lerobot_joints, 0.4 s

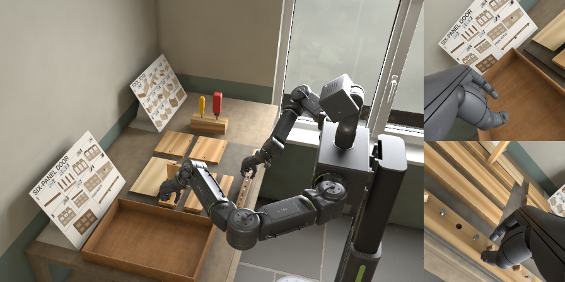R joints 82 64 -117 136 -157 67 -87, 406 -205 878, -1 0 -100, 100 0 -1, 10, tips 13 23 105, 13 55 105, 6 37 62, -8 34 55, -18 33 50. L joints 90 46 -88 95 61 -69 53, 617 202 1041, -1 1 -100, -100 0 1, 14, tips 13 -21 104, 13 -58 106, 5 -36 63, -9 -34 56, -18 -33 50. Torso joints 745. Base. Camera 164 1259 2134, 22 -78 -58, -96 -28 2
{"right_j1.pos": 82.0, "right_j2.pos": 64.0, "right_j3.pos": -116.6, "right_j4.pos": 135.7, "right_j5.pos": -157.5, "right_j6.pos": 66.6, "right_j7.pos": -87.0, "right_grip.pos": 13, "right_thumb_x.pos": 12.8, "right_thumb_y.pos": 23.2, "right_thumb_z.pos": 104.8, "right_index_x.pos": 12.6, "right_index_y.pos": 55.2, "right_index_z.pos": 105.2, "right_middle_x.pos": 5.7, "right_middle_y.pos": 36.7, "right_middle_z.pos": 62.1, "right_ring_x.pos": -8.3, "right_ring_y.pos": 34.2, "right_ring_z.pos": 55.2, "right_little_x.pos": -18.3, "right_little_y.pos": 33.2, "right_little_z.pos": 49.6, "left_j1.pos": 90.1, "left_j2.pos": 46.3, "left_j3.pos": -87.5, "left_j4.pos": 94.7, "left_j5.pos": 61.3, "left_j6.pos": -68.9, "left_j7.pos": 53.1, "left_grip.pos": 17, "left_thumb_x.pos": 12.9, "left_thumb_y.pos": -20.5, "left_thumb_z.pos": 104.2, "left_index_x.pos": 12.6, "left_index_y.pos": -57.9, "left_index_z.pos": 105.8, "left_middle_x.pos": 5.0, "left_middle_y.pos": -36.3, "left_middle_z.pos": 62.6, "left_ring_x.pos": -8.6, "left_ring_y.pos": -33.6, "left_ring_z.pos": 55.7, "left_little_x.pos": -18.3, "left_little_y.pos": -32.8, "left_little_z.pos": 49.6, "t1.pos": 744.8, "forward.pos": 0.0, "left.pos": 0.0, "turn_left.pos": 0.0}

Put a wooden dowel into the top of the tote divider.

{"right_j1.pos": 83.8, "right_j2.pos": 65.1, "right_j3.pos": -115.7, "right_j4.pos": 137.8, "right_j5.pos": -155.6, "right_j6.pos": 68.3, "right_j7.pos": -88.2, "right_grip.pos": 12, "right_thumb_x.pos": 12.8, "right_thumb_y.pos": 24.0, "right_thumb_z.pos": 104.3, "right_index_x.pos": 12.9, "right_index_y.pos": 55.6, "right_index_z.pos": 105.5, "right_middle_x.pos": 5.6, "right_middle_y.pos": 36.9, "right_middle_z.pos": 62.0, "right_ring_x.pos": -8.4, "right_ring_y.pos": 34.3, "right_ring_z.pos": 54.9, "right_little_x.pos": -18.1, "right_little_y.pos": 33.3, "right_little_z.pos": 49.6, "left_j1.pos": 90.1, "left_j2.pos": 46.3, "left_j3.pos": -87.5, "left_j4.pos": 94.7, "left_j5.pos": 61.3, "left_j6.pos": -68.9, "left_j7.pos": 53.1, "left_grip.pos": 17, "left_thumb_x.pos": 13.0, "left_thumb_y.pos": -20.6, "left_thumb_z.pos": 104.2, "left_index_x.pos": 12.5, "left_index_y.pos": -57.8, "left_index_z.pos": 105.7, "left_middle_x.pos": 4.9, "left_middle_y.pos": -36.3, "left_middle_z.pos": 62.7, "left_ring_x.pos": -8.7, "left_ring_y.pos": -33.7, "left_ring_z.pos": 55.0, "left_little_x.pos": -18.1, "left_little_y.pos": -32.8, "left_little_z.pos": 49.6, "t1.pos": 744.8, "forward.pos": -0.1, "left.pos": 0.0, "turn_left.pos": 0.0}
